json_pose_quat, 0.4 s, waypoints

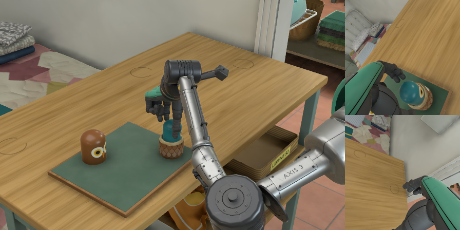R 594 15 355, 0 0 -100, 100 0 0, 96, tips 15 -12 123, 21 106 124, 4 106 125, -13 107 122, -28 104 102. L 465 418 99, 1 0 -100, -100 8 -1, 64, tips 15 -7 124, 23 -86 125, 6 -87 125, -10 -40 63, -21 -39 58. Camera -470 880 753, 77 -39 -52, -44 -90 3
{"right": {"position": [0.594, 0.015, 0.355], "rotation": [0.000, -0.707, -0.707, 0.000], "gripper": 0.096, "thumb": [0.015, -0.012, 0.123], "index": [0.021, 0.106, 0.124], "middle": [0.004, 0.106, 0.125], "ring": [-0.013, 0.107, 0.122], "little": [-0.028, 0.104, 0.102]}, "left": {"position": [0.465, 0.418, 0.099], "rotation": [0.002, -0.677, 0.736, -0.002], "gripper": 0.064, "thumb": [0.015, -0.007, 0.124], "index": [0.023, -0.086, 0.125], "middle": [0.006, -0.087, 0.125], "ring": [-0.010, -0.040, 0.063], "little": [-0.021, -0.039, 0.058]}}

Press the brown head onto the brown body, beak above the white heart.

{"left": {"position": [0.513, 0.565, 0.124], "rotation": [-0.003, -0.621, 0.784, -0.002], "gripper": 0.075, "thumb": [0.015, -0.002, 0.124], "index": [0.024, -0.092, 0.125], "middle": [0.006, -0.093, 0.125], "ring": [-0.010, -0.040, 0.066], "little": [-0.021, -0.039, 0.059]}}
